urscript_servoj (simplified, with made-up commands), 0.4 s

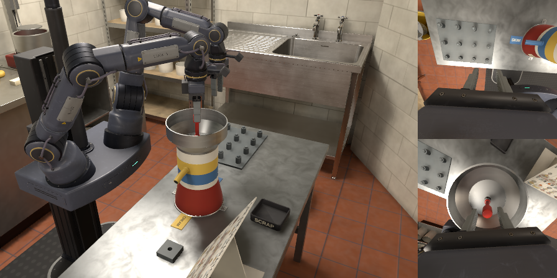R joints -30 43 23 61 -29 94 20, 472 62 353, -1 0 -100, 50 -86 0, 45. L joints -43 6 -56 95 -15 77 -10, 399 352 316, 0 0 -100, 0 -100 0, 40. Torso joints 494. Base. Camera 977 -809 839, -41 77 -50, 88 47 -1
right: servoj([-0.5201, 0.7508, 0.3961, 1.0604, -0.5018, 1.6456, 0.3537])
right: rq_move(150)
left: servoj([-0.7484, 0.0964, -0.9809, 1.6550, -0.2646, 1.3490, -0.1772])
left: rq_move(162)
set_torso([0.494])
set_base([0.000, 0.000, 0.0000])

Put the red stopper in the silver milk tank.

right: servoj([-0.4672, 0.5730, 0.3765, 1.1512, -0.4482, 1.7057, 0.4139])
left: servoj([-0.7495, 0.0952, -0.9805, 1.6561, -0.2663, 1.3485, -0.1753])
